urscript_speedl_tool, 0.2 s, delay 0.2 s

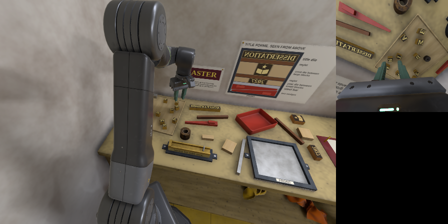R 59 491 634, -7 100 5, -90 -4 -43, 32. Camera 605, 0 68 73, 100 0 0

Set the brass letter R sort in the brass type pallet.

speedl(in_tool([-0.022, 0.000, 0.060, 0.03, 0.04, -0.02]), a=5)
rq_move(181)
